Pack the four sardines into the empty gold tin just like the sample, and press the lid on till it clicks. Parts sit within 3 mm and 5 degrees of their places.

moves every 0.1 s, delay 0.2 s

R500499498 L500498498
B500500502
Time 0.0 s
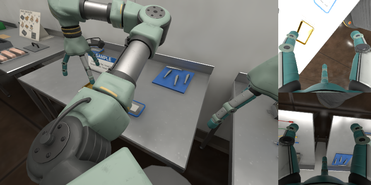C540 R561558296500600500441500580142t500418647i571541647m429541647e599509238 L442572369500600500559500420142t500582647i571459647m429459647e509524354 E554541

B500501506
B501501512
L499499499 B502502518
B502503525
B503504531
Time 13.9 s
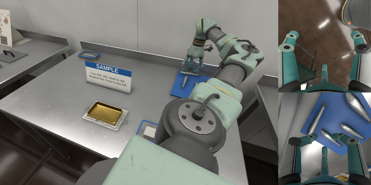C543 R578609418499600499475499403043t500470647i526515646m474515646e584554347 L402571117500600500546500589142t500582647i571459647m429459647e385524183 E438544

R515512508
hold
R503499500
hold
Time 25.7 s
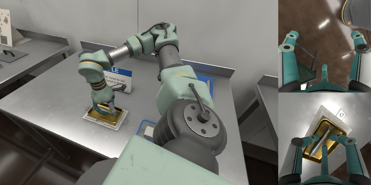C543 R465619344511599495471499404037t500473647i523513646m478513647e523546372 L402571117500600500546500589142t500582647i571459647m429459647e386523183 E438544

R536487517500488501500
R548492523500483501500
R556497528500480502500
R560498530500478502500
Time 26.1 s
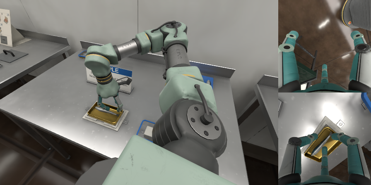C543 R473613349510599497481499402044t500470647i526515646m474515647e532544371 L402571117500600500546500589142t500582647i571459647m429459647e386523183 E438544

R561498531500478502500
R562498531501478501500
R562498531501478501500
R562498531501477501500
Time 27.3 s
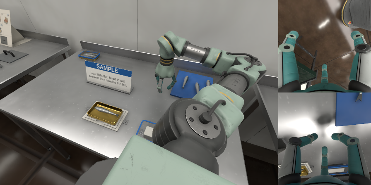C543 R534613381503600501555499417044t500470647i526515646m474515647e589563343 L402571117500600500546500589142t500582647i571459647m429459647e385524183 E438544

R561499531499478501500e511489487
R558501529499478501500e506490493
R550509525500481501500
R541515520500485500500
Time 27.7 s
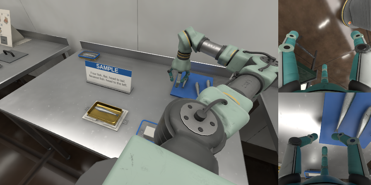C543 R554612392501600500574500433044t500470647i526515646m474515647e595559336 L402571117500600500546500589142t500582647i571459647m429459647e385524183 E438544

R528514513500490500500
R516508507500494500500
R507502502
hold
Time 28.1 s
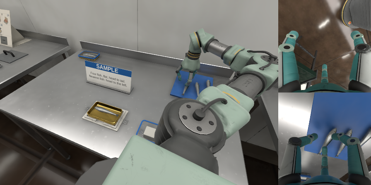C543 R567617399500600499585500447044t500470647i526515646m474515647e595557335 L401571117500600500546500589142t500582647i571459647m429459647e385524183 E438544

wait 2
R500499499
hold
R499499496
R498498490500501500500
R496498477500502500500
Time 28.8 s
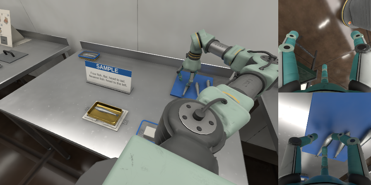C543 R569617400500600500585500448044t500470647i526515646m474515647e595557335 L402571117500600500546500589142t500582647i571459647m429459647e385524183 E438544

R494498461500504500500e517506473
R493498454500505500500e519509468
R494498460
R495498475500503500500
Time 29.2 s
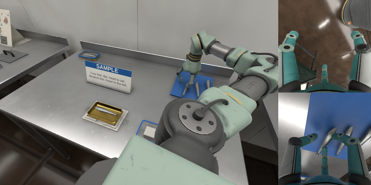C543 R567617394500600500584500446044t500470647i526515646m474515647e598558331 L402571117500600500546500589142t500582647i571459647m429459647e385524183 E438544

hold
R499499496
hold
hold
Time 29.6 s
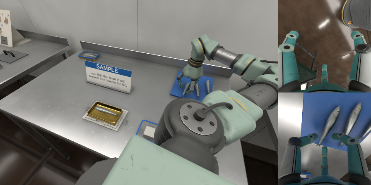C543 R565617384501600500582500443044t500470647i526515646m474515647e602560324 L401571117500600500546500589142t500582647i571459647m429459647e385524183 E438544

hold
hold
R501504499
R500509499
R500513499
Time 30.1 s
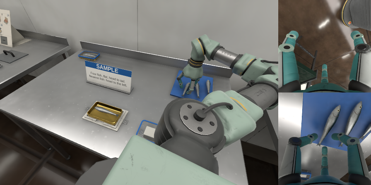C543 R565617383500600500582500443044t500470647i526515646m474515647e602560324 L401571117500600500546500589142t500582647i571459647m429459647e385524183 E438544

R501513499
R501508499
hold
hold
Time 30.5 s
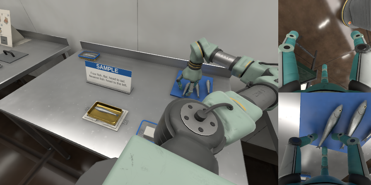C543 R565621383500600500582499443044t500470647i526515646m474515647e602562324 L401571117500600500546500589142t500582647i571459647m429459647e385524183 E438544

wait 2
Rt500505500i497498500m504498500
Rt500513500i490494500m511494500
Rt500513500m511494500
Ri490494500m510494500
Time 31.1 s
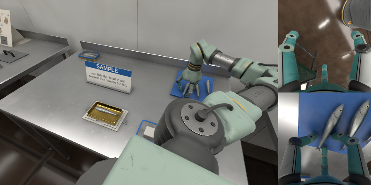C543 R565622383500600500582500443042t500471647i525515646m475515647e602562324 L401571117500600500546500589142t500582647i571459647m429459647e385524183 E438544

Rt500506500i496497500
Rt500501499i495497500m501499499
Rt500504498i497498498m504497498
Rt500506497i494496497m507495496
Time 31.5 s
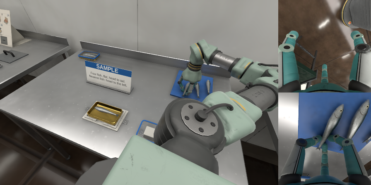C543 R565622383500600500582500443019t500483648i516509647m486509648e602562324 L401571117500600500546500589142t500582647i571459647m429459647e385524183 E438544

Ri496496497m506495497
Rt500507497m504496498
Rt500506498m501497499
Ri499496499m501496499
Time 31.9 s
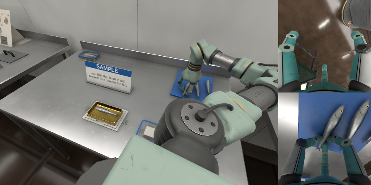C543 R565622383500600500582500443014t500483647i512509646m489508646e602562323 L401571117500600500546500589142t500582647i571459647m429459647e385524183 E438544

hold
hold
R499493499
R497487498500502501500
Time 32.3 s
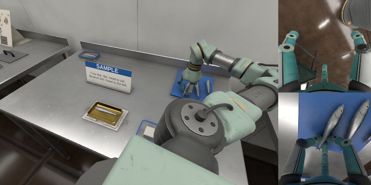C543 R565622383500600500582500443014t500483647i513509646m489508646e602562323 L401571117500600500546500589142t500582647i571459647m429459647e385524183 E438544

R488481495500505501500
R478480491499508501500e497499506
R462484486498513501500t500507497i499495499m500496499
R450489483498518502500
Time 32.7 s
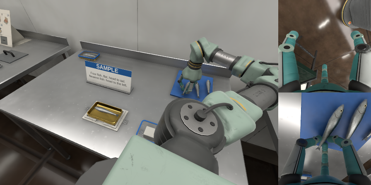C543 R564619383500600500581500441014t500483647i513509646m489508646e602561324 L401571117500600500546500589142t500582647i571459647m429459647e385524183 E438544

R441493480498522502500
R438494478497523503500e482516525
R436494477497523503500e477519529
R436493477497524504500
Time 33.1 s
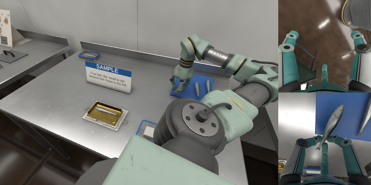C543 R549615378498600498569500427014t500483647i513508646m489508646e599563329 L401571117500600500546500589142t500582647i571459647m429459647e385524183 E438544

R435493477498524504500
R435494477498524504500
R435494476498524504500e464511535
R435494477498524504500e462506536
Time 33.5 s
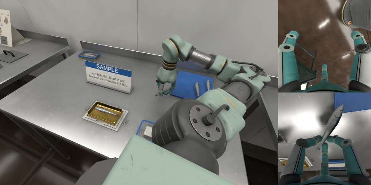C543 R524613369493600496543500410014t500483647i513508646m489508646e588570341 L402571117500600500546500589142t500582647i571459647m429459647e385524183 E438544

R436493477499525504500
R436493477499524504500e457480538
R436493477500524505500e457464537
R436493477500524505500e451450537
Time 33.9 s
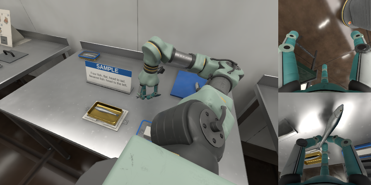C543 R502612361488599497516499401014t500483647i513508646m489508646e574569354 L402571117500600500546500589142t500582647i571459647m429459647e385524183 E438544

R435493476500525506500
R435494476499525505500e434446531
R435495476499524505500e429453526
R437498477500523505500e425463520
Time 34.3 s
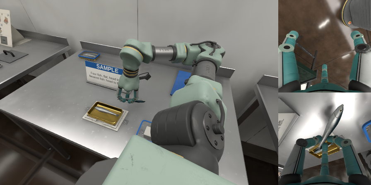C543 R483610355484599502492500400014t500483647i513508646m489508646e562556363 L402571117500600500546500589142t500582647i571459647m429459647e385524183 E438544

R445505479500520505500e430474513
R455511483500516504500
R470510488500511503500
R483505493500506502500
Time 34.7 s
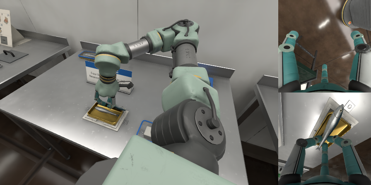C543 R462610347481598507465500406014t500483647i513508646m489508646e537542370 L402571117500600500546500589142t500582647i571459647m429459647e385524183 E438544

hold
hold
hold
hold
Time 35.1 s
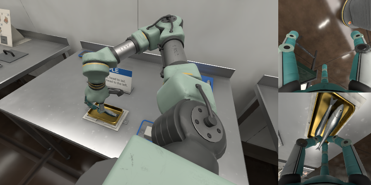C543 R453612344479597509456499410014t500483647i513508646m489508646e527540371 L402571117500600500546500589142t500582647i571459647m429459647e386523183 E438544

hold
R501501500
R501504500
R501510500500501500500
R501514499
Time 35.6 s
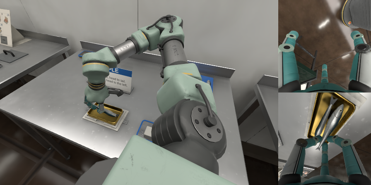C543 R453612344479597509456499410014t500483647i513508646m489508646e527540371 L402571117500600500546500589142t500582647i571459647m429459647e386523183 E438544

R500513499
R500509499
R501504500499500500500
R501502500
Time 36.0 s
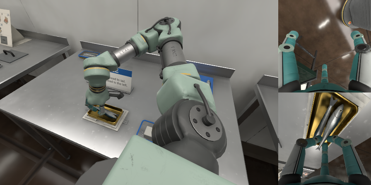C543 R453617344479597509455499411014t500483647i513508646m489508646e525542372 L402571117500600500546500589142t500582647i571459647m429459647e385523183 E438544

hold
hold
hold
Rt500505498i499497499m500497500
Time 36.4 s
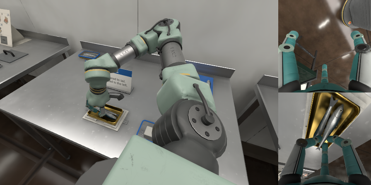C543 R453618344479597508455498411014t500483647i513508646m489508646e526542372 L402571117500600500546500589142t500582647i571459647m429459647e385523183 E438544

Rt500502499i500499500m500499500
Rt500499500i501500500m499500500
Rt500498500i502501500m498501500
Rt500497500i503502500m497502500
Rt500496500i504502500m496502500
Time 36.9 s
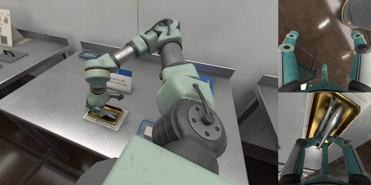C543 R453618344479597508455498411016t500482648i513509646m488508646e526542372 L402571117500600500546500589142t500582647i571459647m429459647e385523183 E438544

Rt500495499i505502500m494503500
Rt500497499i505502500m494502500
hold
hold
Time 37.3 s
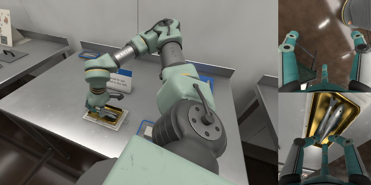C543 R453618344479597508455498411025t500478647i517511646m484510646e526542372 L402571117500600500546500589142t500582647i571459647m429459647e385523183 E438544

hold
hold
R502492500t500494500i506503500m494504500
R505486501500499499500
R515481503500495499500m495503500
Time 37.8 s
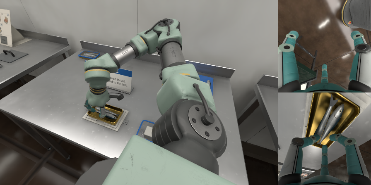C543 R453618344479597508455498411031t500476647i520512646m480511646e526542372 L402571117500600500546500589142t500582647i571459647m429459647e385523183 E438544

R526483506500490499500
R542488511500485498500
R555493515500480497500
R564497518500477497500
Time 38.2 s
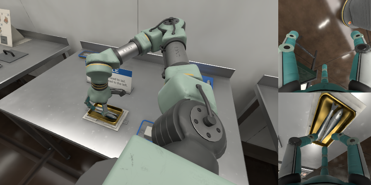C543 R457613345480598507459498409043t500470647i526515646m474515646e532542371 L402571117500600500546500589142t500582647i571459647m429459647e386523183 E438544

R568499518499474497500
R569500518499474496500
R569499519500473496500
R569499519501474496500
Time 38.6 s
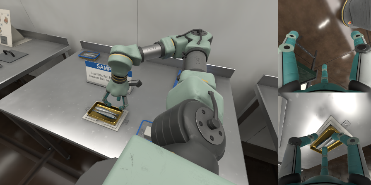C543 R476612351481598502483499401044t500470647i526515646m474515646e556552366 L402571117500600500546500589142t500582647i571459647m429459647e385523183 E438544

R569499519501474496500
R570499519502474496500
R570498520502473496500
R570498520502473496500
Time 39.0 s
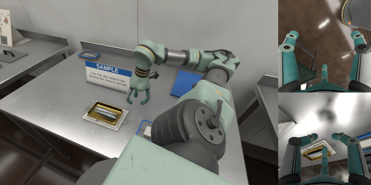C543 R499612357485599496514499401044t500470647i526515646m474515646e578564352 L402571117500600500546500589142t500582647i571459647m429459647e385524183 E438544

R570498519502473496500e535487462
R569498519502474496500e531483464
R569498519503474496500e527482465
R569499519503474496500e523477468
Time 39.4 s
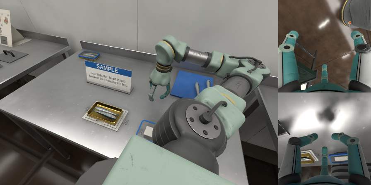C543 R523612364490599494544499410044t500470647i526515646m474515646e592563338 L402571117500600500546500589142t500582647i571459647m429459647e385524183 E438544

R569499518503473497500e520478469
R570499518503473497500e517477472
R569498518503473498500e513480475
R569499518504474498500
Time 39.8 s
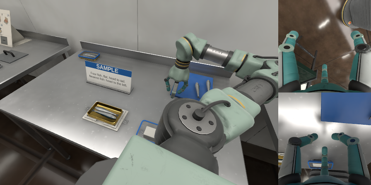C543 R546612371495600495569499427044t500470647i526515646m474515646e601556327 L402571117500600500546500589142t500582647i571459647m429459647e385524183 E438544

R566501517504475498500
R558509515503478498500
R548516512503482499500
R532516508502488499500
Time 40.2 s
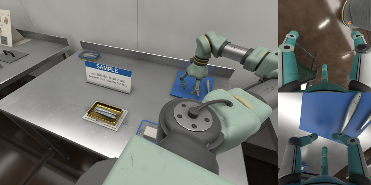C543 R570612378498600497587500451044t500470647i526515646m474515646e605550318 L401571117500600500546500589142t500582647i571459647m429459647e385524183 E438544

R519510504502493500500
R508503501e501504498
Re501504498
hold
